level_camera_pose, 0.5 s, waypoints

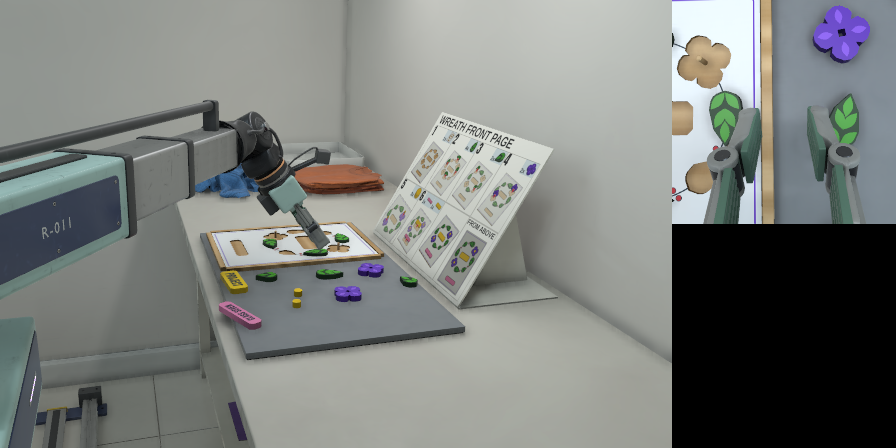R -28 402 1221, 54 82 18, 31 0 -95, 32. Base. Camera 476, 1 30 96, 100 -2 0
R493601555554582518531500405032 B500500500

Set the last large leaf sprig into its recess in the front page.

R492605542556582511520500402038 B500499500
